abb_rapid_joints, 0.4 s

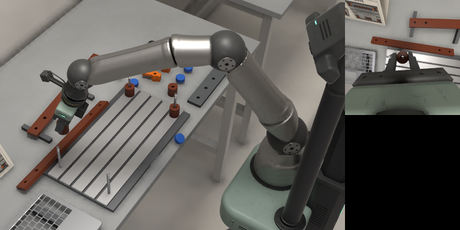R joints -37 29 -6 82 -4 51 20, 584 330 146, 32 9 -94, 25 -97 0, 31. Torso joints 447. Base. Camera -190 1128 1349, 32 -60 -73, -85 -52 5
MoveAbsJ [-37.1,28.8,-5.6,82.2,-4.1,50.6,20.4], vmax, fine, tool0;
g_MoveTo 31.2;
Set_torso [447.2];
Set_base [0.0,0.0,0.0];

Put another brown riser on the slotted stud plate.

MoveAbsJ [-40.3,30.5,-4.2,80.6,-5.3,49.8,20.9], vmax, fine, tool0;
g_MoveTo 25.3;
Set_base [0.0,-0.1,0.0];
